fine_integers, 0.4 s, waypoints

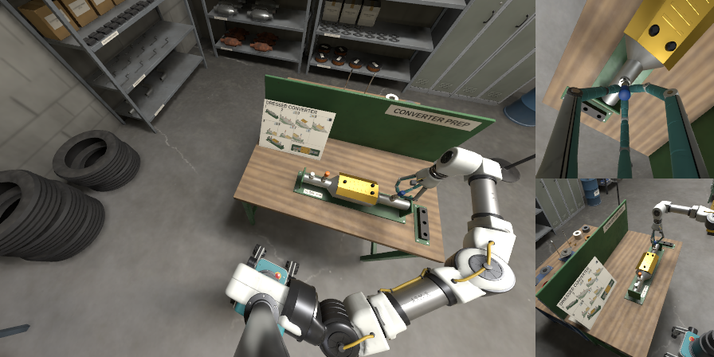R 670 -435 180, 0 0 -100, 97 22 0, 19, tips 0 -16 199, 13 8 199, -14 8 199. Base. Camera 98 17 991, 41 19 -89, 41 -91 -1
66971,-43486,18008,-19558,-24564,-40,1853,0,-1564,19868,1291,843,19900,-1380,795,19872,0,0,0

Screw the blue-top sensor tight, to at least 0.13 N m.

66948,-43509,18203,-9691,-29835,-31,2293,0,-1862,19869,1474,934,19918,-1594,956,19883,13,13,0
